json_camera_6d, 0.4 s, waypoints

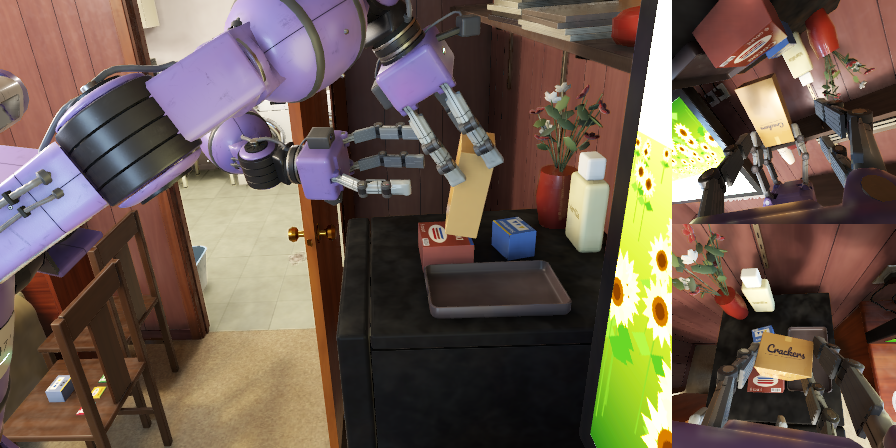R 185 -103 711, 61 70 37, -21 59 -78, 68. L 109 -88 788, 94 5 -33, 29 -65 70, 94. Camera 1565, -9 -91 -41
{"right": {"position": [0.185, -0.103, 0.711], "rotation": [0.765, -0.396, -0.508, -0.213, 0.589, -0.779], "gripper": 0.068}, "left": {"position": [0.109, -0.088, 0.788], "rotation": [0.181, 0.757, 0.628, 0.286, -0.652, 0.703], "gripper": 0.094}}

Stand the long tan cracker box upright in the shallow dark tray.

{"right": {"position": [0.236, -0.062, 0.675], "rotation": [0.715, -0.595, -0.367, -0.087, 0.445, -0.891], "gripper": 0.065}, "left": {"position": [0.066, -0.091, 0.804], "rotation": [0.184, 0.756, 0.628, 0.286, -0.652, 0.702], "gripper": 0.094}}
